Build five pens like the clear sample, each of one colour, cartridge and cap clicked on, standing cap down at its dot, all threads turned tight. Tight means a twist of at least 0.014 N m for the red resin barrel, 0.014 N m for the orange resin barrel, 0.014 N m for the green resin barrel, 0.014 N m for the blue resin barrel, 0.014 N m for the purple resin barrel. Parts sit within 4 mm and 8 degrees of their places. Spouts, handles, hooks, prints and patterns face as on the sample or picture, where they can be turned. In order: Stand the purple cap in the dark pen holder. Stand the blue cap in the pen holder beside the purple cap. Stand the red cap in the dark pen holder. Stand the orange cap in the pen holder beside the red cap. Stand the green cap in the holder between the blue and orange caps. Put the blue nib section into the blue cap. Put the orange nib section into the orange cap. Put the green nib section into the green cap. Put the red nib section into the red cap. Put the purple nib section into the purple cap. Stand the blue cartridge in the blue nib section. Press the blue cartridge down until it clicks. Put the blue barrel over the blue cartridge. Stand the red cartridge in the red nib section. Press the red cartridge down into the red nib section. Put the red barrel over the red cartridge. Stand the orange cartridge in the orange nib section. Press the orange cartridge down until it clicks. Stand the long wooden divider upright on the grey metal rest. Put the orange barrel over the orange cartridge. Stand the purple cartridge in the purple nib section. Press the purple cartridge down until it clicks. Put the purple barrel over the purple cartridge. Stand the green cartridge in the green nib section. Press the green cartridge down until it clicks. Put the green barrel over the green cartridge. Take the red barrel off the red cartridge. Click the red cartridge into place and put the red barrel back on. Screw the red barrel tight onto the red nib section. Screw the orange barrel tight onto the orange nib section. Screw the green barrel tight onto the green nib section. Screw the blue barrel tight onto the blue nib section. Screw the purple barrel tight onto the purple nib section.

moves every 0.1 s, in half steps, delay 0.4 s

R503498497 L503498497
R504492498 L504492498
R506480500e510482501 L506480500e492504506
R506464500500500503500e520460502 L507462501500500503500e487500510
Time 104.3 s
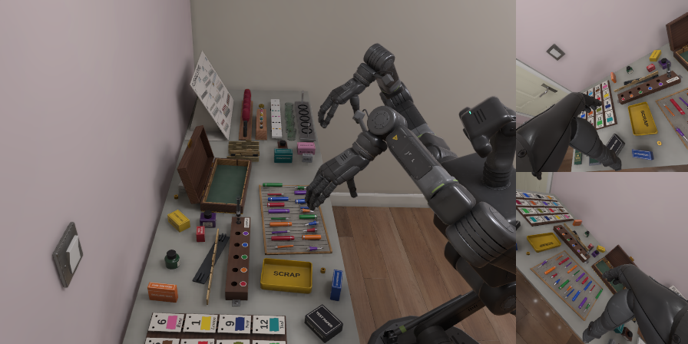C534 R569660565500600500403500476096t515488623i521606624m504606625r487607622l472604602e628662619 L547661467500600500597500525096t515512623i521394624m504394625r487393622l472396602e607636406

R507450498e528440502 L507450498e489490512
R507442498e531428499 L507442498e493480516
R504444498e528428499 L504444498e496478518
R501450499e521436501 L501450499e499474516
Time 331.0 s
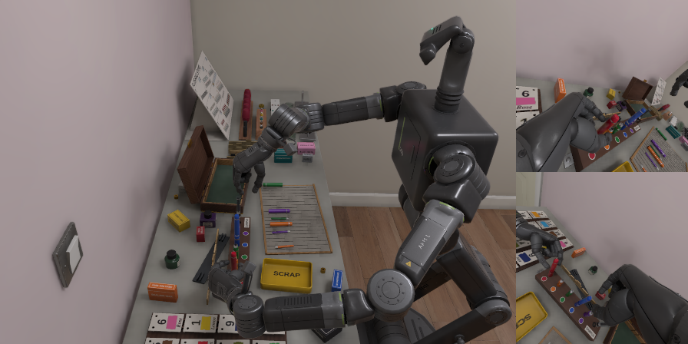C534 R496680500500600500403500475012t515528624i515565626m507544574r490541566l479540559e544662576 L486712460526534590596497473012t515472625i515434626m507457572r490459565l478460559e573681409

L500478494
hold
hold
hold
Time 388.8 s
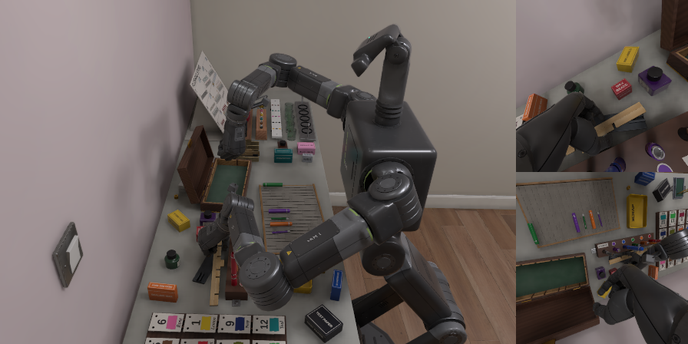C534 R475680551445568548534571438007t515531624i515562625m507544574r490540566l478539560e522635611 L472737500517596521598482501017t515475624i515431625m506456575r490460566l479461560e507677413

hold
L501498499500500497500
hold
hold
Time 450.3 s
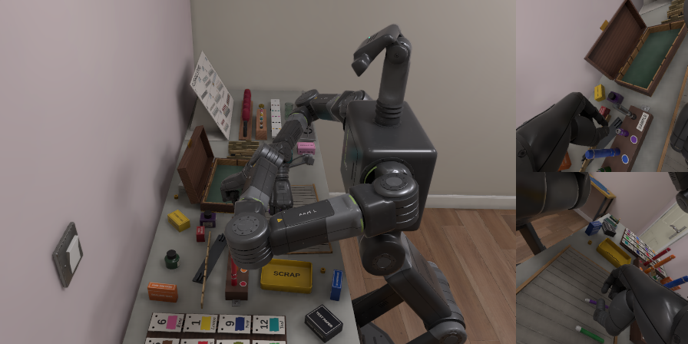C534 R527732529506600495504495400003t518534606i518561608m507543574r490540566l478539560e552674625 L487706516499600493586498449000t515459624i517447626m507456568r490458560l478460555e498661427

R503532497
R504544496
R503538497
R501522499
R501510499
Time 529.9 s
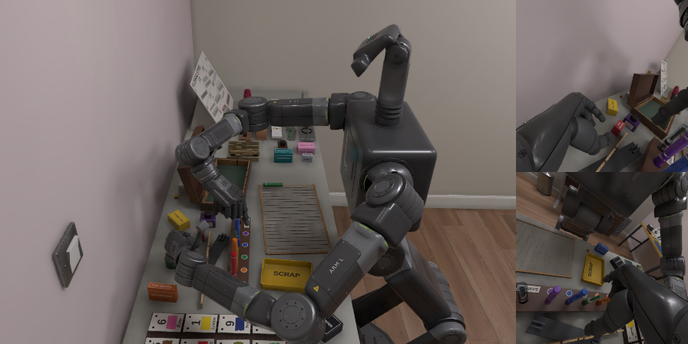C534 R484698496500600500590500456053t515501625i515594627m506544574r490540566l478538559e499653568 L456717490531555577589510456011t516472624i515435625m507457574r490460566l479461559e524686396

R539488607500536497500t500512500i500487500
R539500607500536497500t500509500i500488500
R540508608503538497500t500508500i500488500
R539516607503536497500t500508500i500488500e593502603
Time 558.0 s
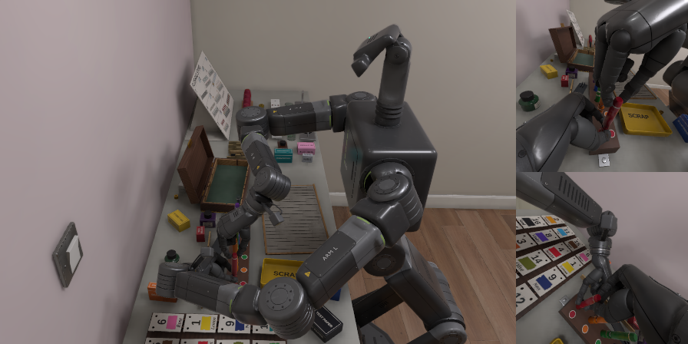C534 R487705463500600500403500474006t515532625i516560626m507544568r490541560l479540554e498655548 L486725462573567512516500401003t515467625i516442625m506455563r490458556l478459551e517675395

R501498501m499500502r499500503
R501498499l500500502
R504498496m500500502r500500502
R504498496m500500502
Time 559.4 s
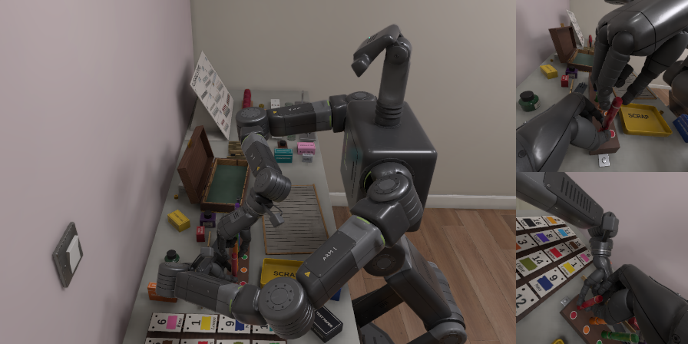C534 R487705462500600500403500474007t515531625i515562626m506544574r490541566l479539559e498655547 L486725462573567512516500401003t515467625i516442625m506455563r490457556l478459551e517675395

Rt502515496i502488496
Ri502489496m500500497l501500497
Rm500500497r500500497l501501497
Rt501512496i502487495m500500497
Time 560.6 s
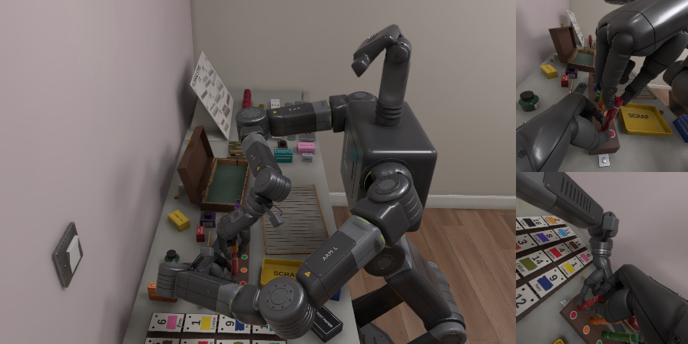C534 R487705462500600500403500474003t515533624i516558626m506544567r491540559l479540553e498655547 L486725462573567512516500401003t515467625i516442625m506455563r490457556l478459551e517675395

R506450500t501504499i501495498m500501499r499501499l500501499
R503450500t501504499i501495498r500501499l500501500e498470493
R503456500t500496502i499503502m500499512r500498509l501498508e498460496
R503470500t499500502i499501502r500498510e499466499
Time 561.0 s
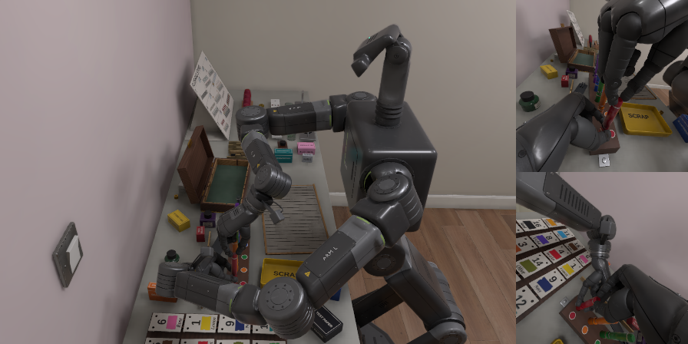C534 R487700461500600500403500474000t515540622i517551624m506544563r490542557l479541551e498652547 L486725462573567512516500401003t515467625i516442625m506455563r490457556l478459551e517675395

Ri499500501
Rt500504501i500497500
Rt500502499l500500501
Rt500502499i500497499
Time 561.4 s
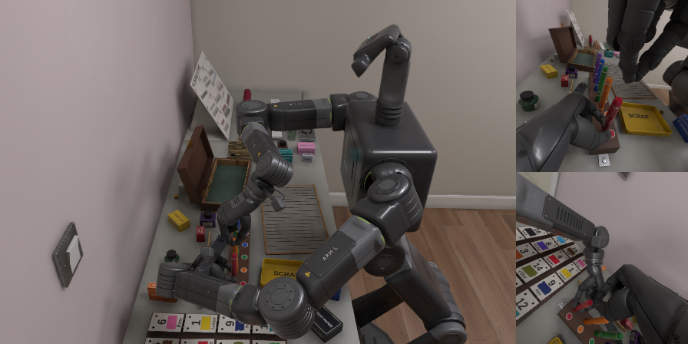C534 R487691461500600500403500474000t515538623i517552625m506543568r490541561l479540555e498645546 L486725462573567512516500401003t515467625i516442625m506455563r490457556l478459551e517675395

Rt500498499i500502500 L503498503
Rt500492500i499509500 L502498504
Rt500490500i498513500
Rt500491500 Lt502488496i502510497
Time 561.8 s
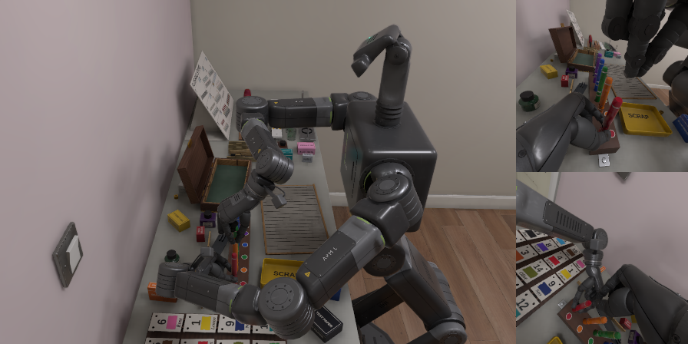C534 R488691461500600500403500474000t515539625i516552626m506543575r490540566l479539559e498645546 L486725462573567512516500401003t515467625i516442625m506455563r490457556l478459551e517675395

Ri499507500
hold
hold
R503500503
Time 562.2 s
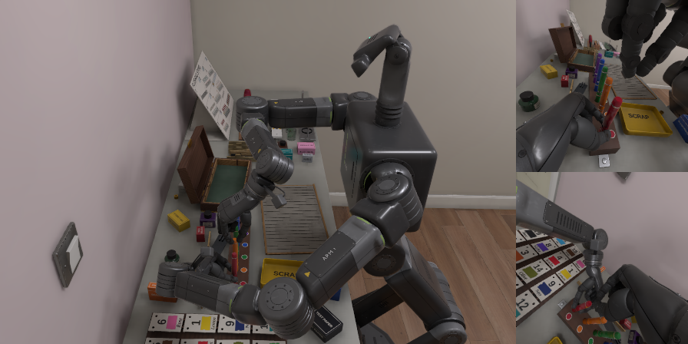C534 R488691461500600500403500474006t515532624i515561625m506544575r490540566l479539560e498645546 L486725463573567512516500401003t515467625i516442625m506455563r490457556l478459551e517675395

R503510506
R500522508
R500534508
R500542508
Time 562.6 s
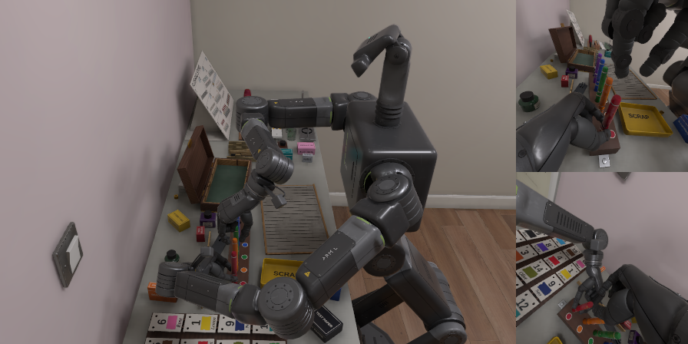C534 R488691461500600500403500474011t515529624i515565625m506544575r490540566l479539560e498645546 L486725463573567512516500401003t516466624i516441626m506455563r490457556l478459551e517675395

R500544506
R502542504
R502534504
R503524503
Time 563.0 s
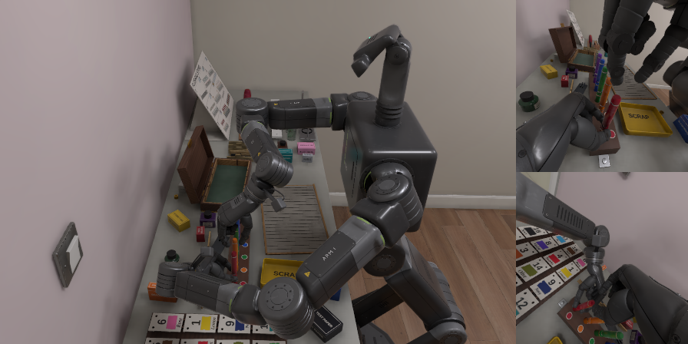C534 R487696462500600500403500474011t515528624i515565626m506544575r490540566l479539560e498649547 L486725463573567512516500401003t516466624i516441626m506455563r490457556l478459551e517675395

hold
R501502501
hold
hold
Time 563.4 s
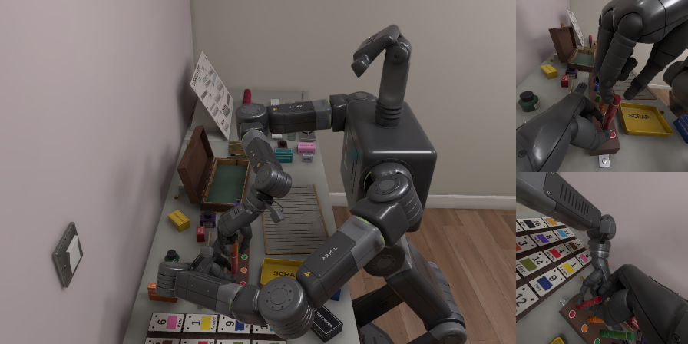C534 R487704463500600500403500474011t515528624i515565626m506544575r490540566l479539560e498653548 L486725463573567512516500401003t516466624i516441626m506455563r490457556l478459551e517675395

Rt500501500i500498500
Rt500505500i501495500
Ri501495500
Rt500505500i501494500
Rt500504500i500495500
Rt500501499i500498499
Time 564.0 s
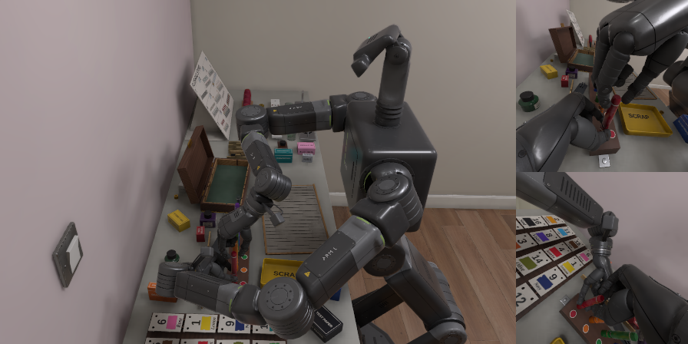C534 R487705462500600500403500474010t515529624i515564626m506544575r490540566l479539560e498654548 L486725462573567512516500401003t516466624i516441626m506455563r490457556l478459551e517675395

Rt501505498i501494498m500500498r500500499l500500499
Rt501510497i502491496m500500497r500500497l500500497
Rt501512496i501489496l501500497
Rt501511497m500500497r500500497
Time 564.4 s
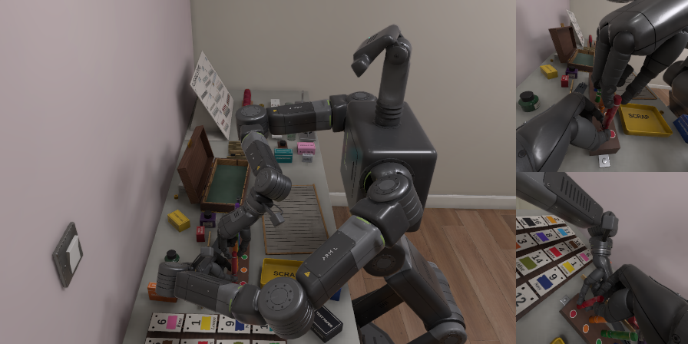C534 R487705462500600500403500474004t515533625i516560626m506544575r490540566l479539560e498653548 L486725462573567512516500401003t516466624i516441626m506455563r490457556l478459551e517675395

Ri501490497m500500497r500500497l501501497
Rm500500497
Rm500500497r500500497
Rm500500497r500501497l500500498
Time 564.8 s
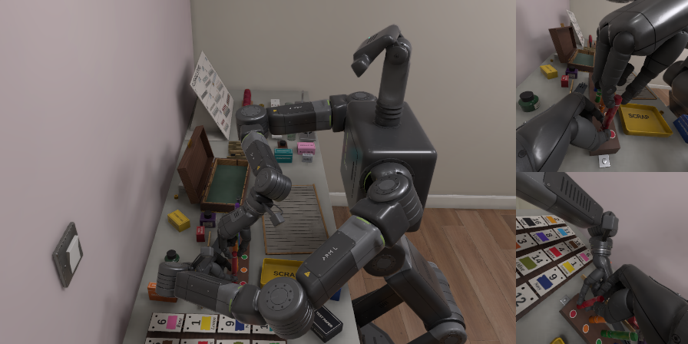C534 R487705463500600500403500474003t515534624i516558625m506544572r490540564l479539557e498654548 L486725463573567512516500401003t516466624i516441626m506455563r490457556l478459551e517675395

Rt501509498i502491497m500500497l500500498
Rt501508498m500500497r500501497l500500498
Ri501492498m500500497l500501498
Rt501507498i501493498m500500497r500501498
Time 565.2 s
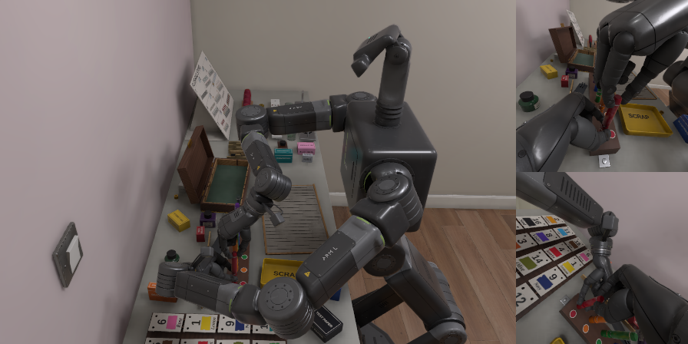C534 R487705462500600500403500474003t515534624i516558625m507544569r490540560l479540554e498654548 L486725463573567512516500401003t516466624i516441626m506455563r490457556l478459551e517675395

Rt501504499i500496499m500501498
Rt500503499i500497499m500500501r500501501l500500501 Lt500490497i501512496
Rm500500503r500500502l500500502
Rr500500503
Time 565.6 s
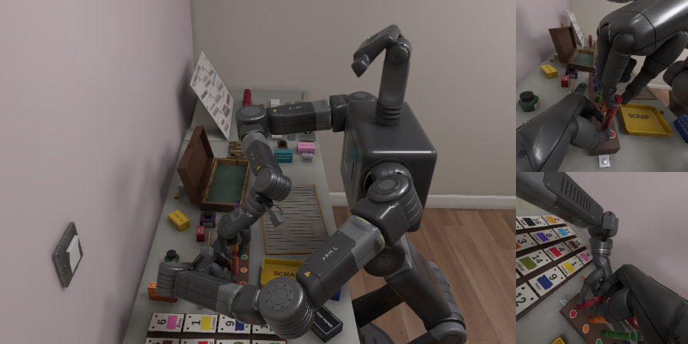C534 R487705462500600500403500474003t515533624i516559626m507544565r490541557l479541552e498653548 L486725463573567512516500401003t516466624i516441626m506455563r490457556l478459551e517675395

Rm500500502l501499502
L500498503
hold
hold
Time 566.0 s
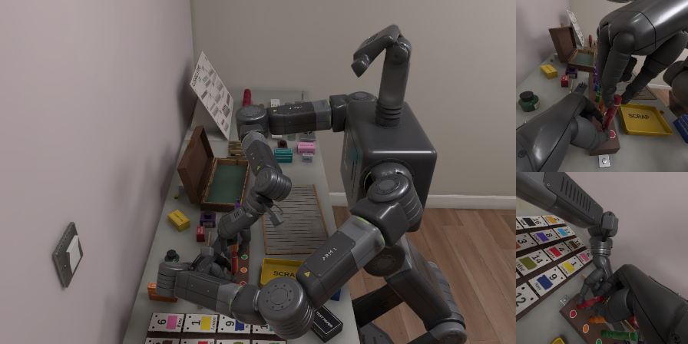C534 R487705462500600500403500474004t515533624i516559626m507544566r490542558l478541553e498653548 L486725463573567512516500401003t515466624i516441626m506455563r490457556l478459551e517675395

hold
R501498501500496500500
R501498501500484500500
R503496503500474500500
R503496503500468500500
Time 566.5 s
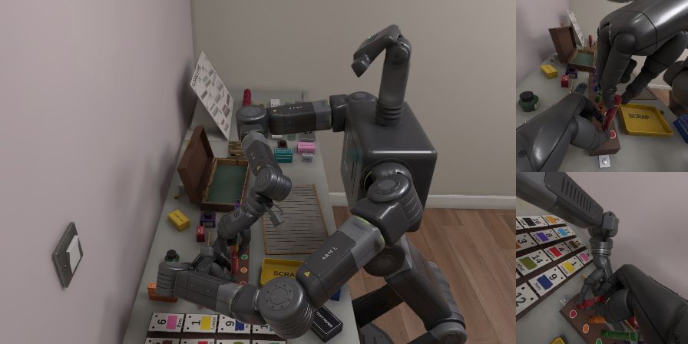C534 R487705462500600500403500474004t515533624i516559626m507544567r490542560l479540554e498654548 L486725463573567512516500401003t515466624i516441625m506455562r490457556l478459551e517676396

R503496503500466500500
R501498501500466500500
R501498501497466500500
R501498501497466500500t500504499i501495498m500500501
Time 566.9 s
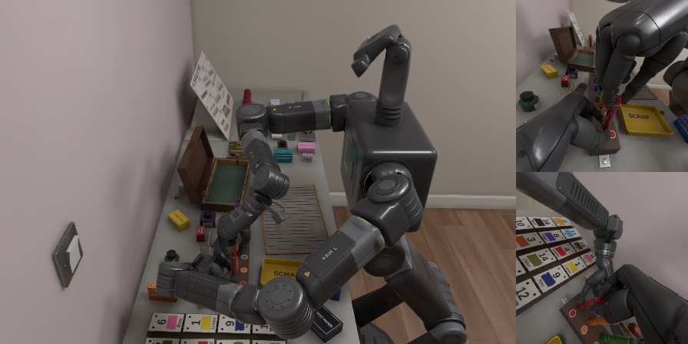C534 R487705463500600501408500460004t515533624i516559626m507544567r490542560l479540554e498653551 L486725463573567512516500401003t515466624i516441625m506455562r490457556l478459551e517676396

R503496503500466500500
R503496503500466500500
R501496501500466500500
R501498501500466500500
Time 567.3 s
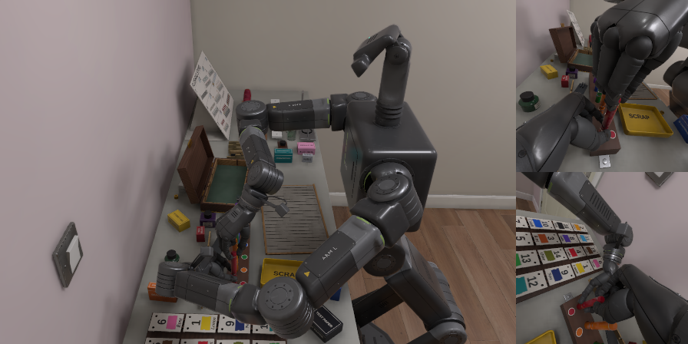C534 R487705462500600500420500440003t515533624i516559625m507544567r490542560l479540554e498653557 L486725463573567512516500401003t515466624i516441625m506455562r490457556l478459551e517676396

R502498504500466500500
R503498503497466500500i500498500
R500496503497466500500
R500498503500466500500
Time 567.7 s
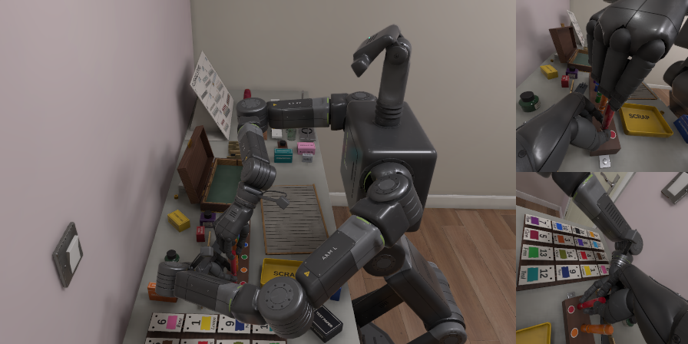C534 R487705462500600501436501423002t515534624i516557625m507544568r490542560l479540554e498653560 L486725463573567512516500401003t515466624i516441625m506455562r490457556l478459551e517675396

R501498501500466500500
R503498503500466500500 L504498501
R503498503500470500500
hold
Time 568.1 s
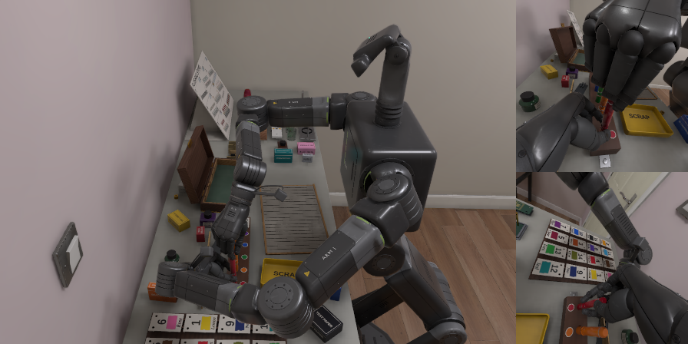C534 R487705463500600500456500410000t515536623i516557625m507544568r490542560l479540554e499653563 L486725463573567512516500401003t515466624i516441626m506455562r490457556l478459551e517675396

hold
hold
R501496501500494500500i500498500
R501496501500474500500
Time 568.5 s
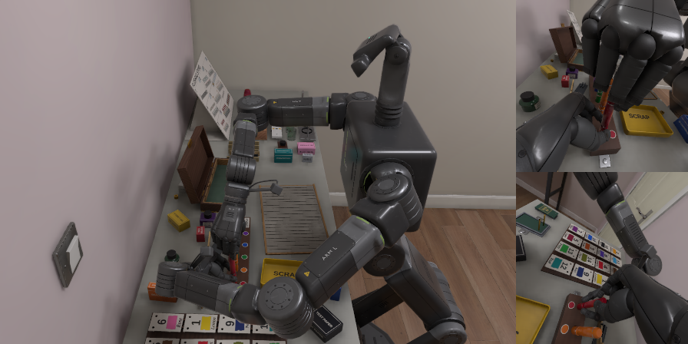C534 R487705463500600501473501404000t515536623i516556625m507544568r490542560l479540554e499653564 L486725463573567512516500401003t515466624i516441626m506455562r490457556l478459551e517675396

R501498501499458501500
R501498501499448501500t499503500
R503498503500446500500t500503500i500498499
R503498503500440500500
R503498503500434500500i500498499 Lt502492498i502510497
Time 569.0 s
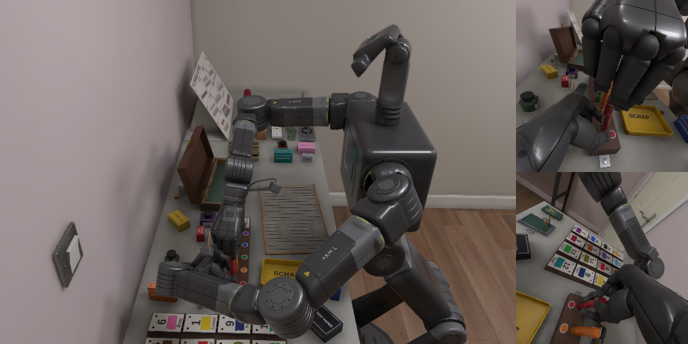C534 R487705463500600501484501401000t515536623i516555625m507544568r490542560l479540554e499654564 L486725463573567512516500401003t515466624i516441625m506455562r490457556l478459551e517675396

R500498503500428500500 Lt502496499i501505498
R501498501499428501500 Lt501496499m500500502r500501502l500500501
R501498501499432501500 Li500504499m500501503
R501498501500436500500t500502499i500499500 Lm500501503r500501503l501501502
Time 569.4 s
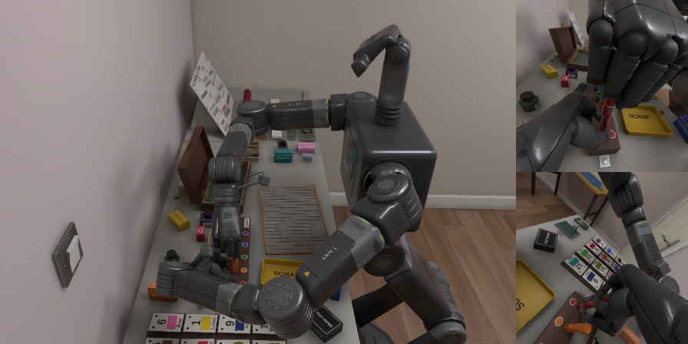C534 R487705463500600501522501402000t516538624i517553624m507544568r490542560l479540554e499658559 L486725463573567512516500401002t515466624i516442625m506455562r490457556l478459551e517675395

R503496503500518500500 Li500503499m500501503
R504498501
hold
Rm500500499
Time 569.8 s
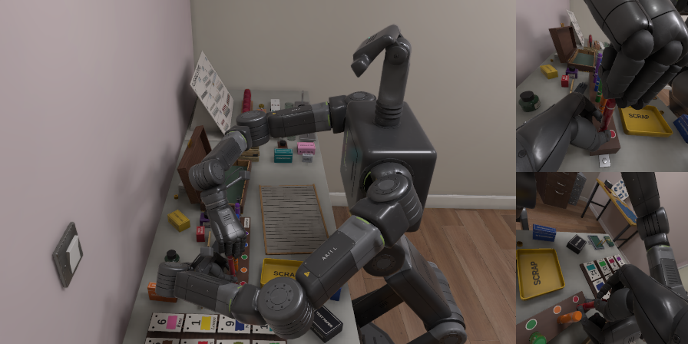C534 R487705463500600500564500423000t516538624i517553624m507544568r490542560l479540554e499660548 L486725462573567512516500401003t515467624i516443625m506456564r490458557l478459552e517675396

hold
Rt499501500 Lt501493498i501505498
Rt499497501i499504501m499500502r500500502l500500502 Lt501495499i501503499
Rt499493501i499509501r500498503l500500503
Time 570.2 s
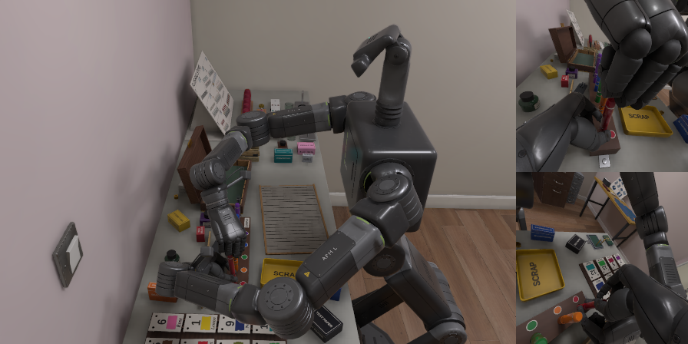C534 R487705463500600500553500415000t516539623i517553624m507544568r490542560l479540554e499660553 L486725463573567512516500401003t515467624i516443625m506456567r490458559l479460553e517675396

Rt499491501i498511501m500498505r500498504l500500503 Li500503499
Rt499492501m500499504r500499504l500500503 Lt500495499
Ri499504500m500499504r500500502
Rr500500502
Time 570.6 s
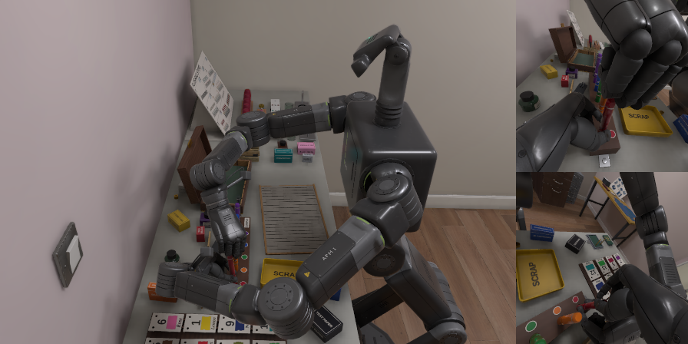C534 R487705463500600500553500415000t516538624i516554625m506544568r490542561l479540555e499660553 L486725463573567512516500401002t515467624i516442625m506456567r490458559l479460553e517676396

Rt501500500m500501502l500499501
Rt500501500
hold
hold
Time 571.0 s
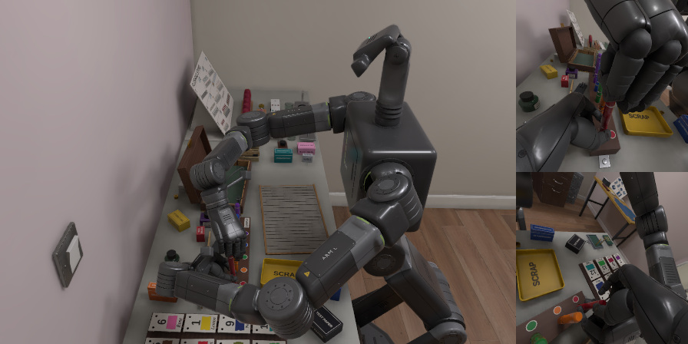C534 R487705463500600500553500415009t515529625i515563625m506543574r490540566l478540559e499660553 L486725463573567512516500401002t516467624i516442625m506456567r490458559l479460553e517676396

hold
R503498503500502500500
hold
R500498503500502500500
R499498501500502500500
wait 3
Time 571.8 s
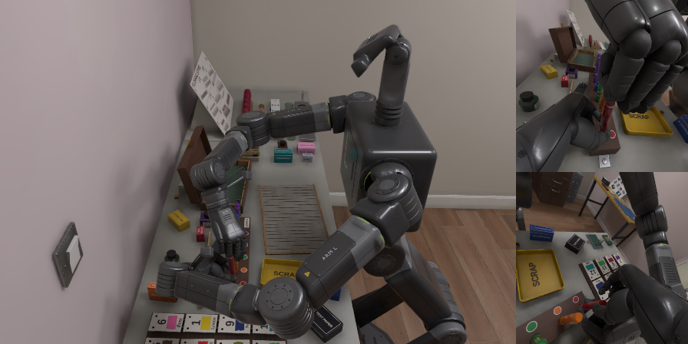C534 R487705463500600500552500415009t515530625i515564625m506544575r490540566l478539559e499660553 L486725463573567512516500401002t516467624i516442625m506456567r490458559l479460553e517676396

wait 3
Rt500505500i500496501
Rt500506500
Rt500506500i501495500
Rt500506500i501492500
Rt500500499i501493499
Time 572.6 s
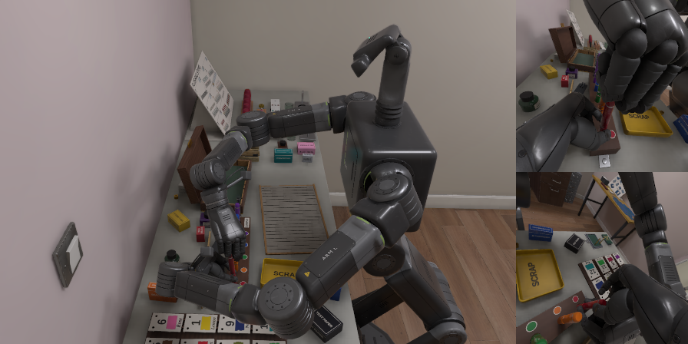C534 R487705463500600501552500414009t515530625i515564625m506544575r490540566l478539559e499660553 L486725463573567512516500401002t516467624i516442625m506456567r490458559l479460553e517676396

Ri501493499
Rt500505498i501495498m500500499
Rt501508498i501496498m500500497r500501498l501501498
Rt500507499r500500497
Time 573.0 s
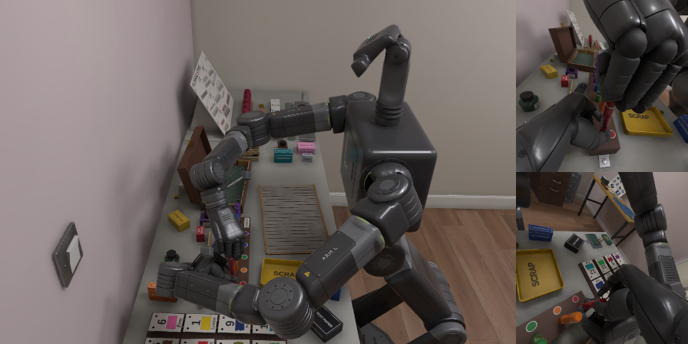C534 R487705463500600501552500414000t515536625i516557627m506544575r490540566l478539559e499660553 L486725463573567512516500401003t516467625i516442625m506456567r490458559l479460553e517675395

Rm500500497l501500497 Lt499494498
Rm500500497r500500497l500500498 Lt500493498i501505499
Rm500500497l500500498 Lt500491497i501506498m500499499r500500499
Ri500499500 Lt500490497i501507498m500499498r500499498l500499499
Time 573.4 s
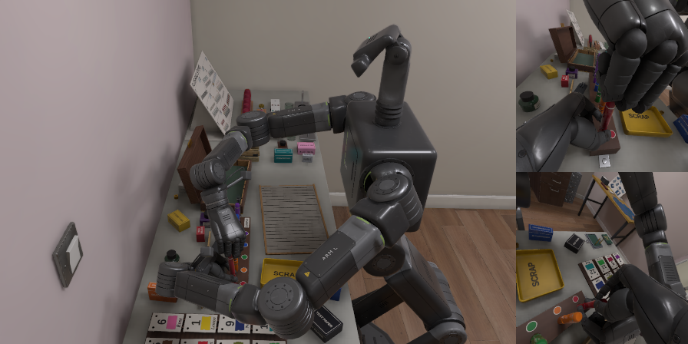C534 R487705463500600501552500414000t516539624i517550624m506544573r490540565l479539559e499660553 L486725463573567512516500401003t515467625i516442625m506456567r490458559l479460553e517675395

Rt500498500i500500501m500500505r500500504l500499504 Lt500489497i501508498m500500497l500499498
Rt500501499i500501500m500500505l500499504 Lt500488496i501509497m500500497r500499498
Rt500506498i500496498m500500502r499501501l500500501
Rm500500497r500500497l501500497 L501498501m500499499
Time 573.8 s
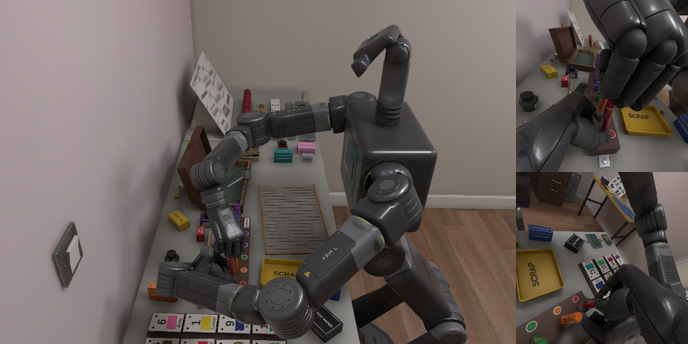C534 R487705463500600501552500414000t515539624i517551624m506544569r491540562l479540556e499660553 L486725463573567512516500401002t515467624i516443625m506456566r490458558l479459553e517675395

Rr500500497l501500497
Rt500505499m500500497r500500497l501501497
Rm500500497r500500497l500500498
Rm500500497l500500498 Lt500491498i501506498
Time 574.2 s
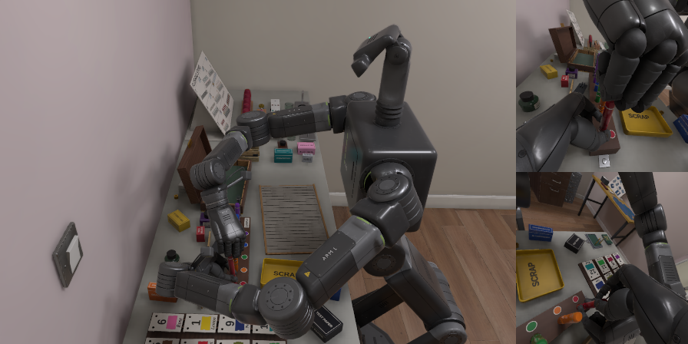C534 R487705463500600501551500414000t516540623i517551624m506544572r490540564l479539558e499660553 L486725463573567512516500401002t515467624i516444625m507455563r490457557l478459551e517676395

Rt500502499i500500499m500500499r499500500l501500500 Lt500497499i500502499
Rt500494500i499507501m500499503r500500503l500500502 Lt500501500i500499500
Rt500489501i499513501m500500505r500500504l500499503 Lt500501500i500499500
Rt500489501m500500505r500499503l500500504 Lt500501500i500498500
